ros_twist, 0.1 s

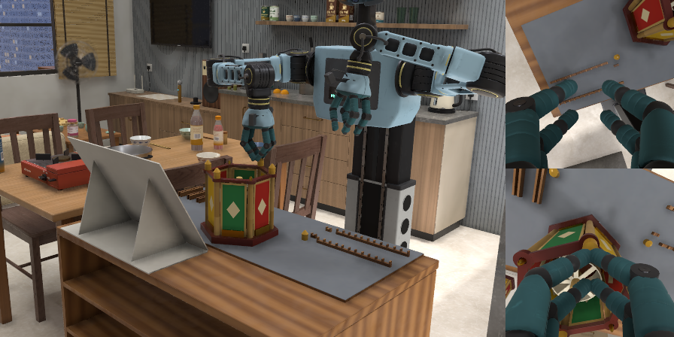R 437 -82 222, 0 0 -100, -34 94 0, 0, tips 18 -4 130, 19 7 131, -19 7 131, -19 -5 131. L 407 187 334, 16 -6 -98, -35 -94 0, 24, tips 19 20 131, 19 -20 131, -19 -20 131, -19 20 131. Base. Camera 1582 962 590, -71 -66 -25, -68 73 2

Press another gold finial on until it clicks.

right_twist: {linear: {x: 0.005, y: 0.000, z: 0.084}, angular: {x: 0.00, y: 0.00, z: 0.00}}
right_gripper: {position: 0.000}
right_thumb: {thumb_x: 0.000, thumb_y: 0.000, thumb_z: 0.000}
right_index: {index_x: 0.000, index_y: 0.024, index_z: 0.006}
right_middle: {middle_x: 0.000, middle_y: 0.000, middle_z: 0.000}
right_ring: {ring_x: 0.000, ring_y: -0.016, ring_z: 0.009}
left_twist: {linear: {x: 0.000, y: 0.000, z: 0.000}, angular: {x: 0.00, y: 0.00, z: 0.00}}
left_gripper: {position: 0.024}
left_thumb: {thumb_x: 0.000, thumb_y: 0.000, thumb_z: 0.000}
left_index: {index_x: 0.000, index_y: 0.000, index_z: 0.000}
left_middle: {middle_x: 0.000, middle_y: 0.000, middle_z: 0.000}
left_ring: {ring_x: 0.000, ring_y: 0.000, ring_z: 0.000}
cmd_vel: {linear: {x: 0.000, y: 0.000}, angular: {z: 0.00}}
